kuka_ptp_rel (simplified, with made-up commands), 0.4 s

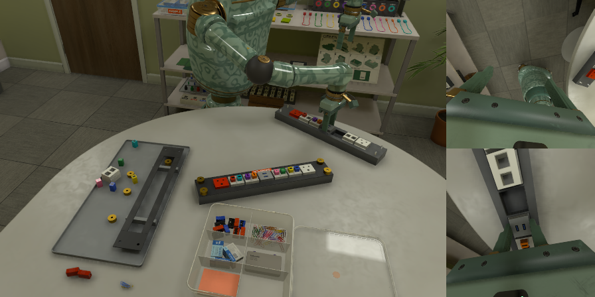R joints 84 16 -87 72 -137 100 31, 571 -79 47, 1 0 -100, -10 -100 0, 36. L joints 105 65 -83 119 138 -121 97, 435 293 233, 0 0 -100, 0 -100 0, 110. Torso joints 255. Base. Camera 940 -1182 763, -50 62 -61, 78 63 1

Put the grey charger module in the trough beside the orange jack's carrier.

R: PTP_REL {A1 0.19, A2 -0.48, A3 -0.13, A4 -0.95, A5 0.31, A6 0.28, A7 -0.62}
R: GRIP(50.9)
L: PTP_REL {A1 -0.11, A2 -0.07, A3 -0.01, A4 -0.12, A5 -0.11, A6 0.05, A7 -0.09}
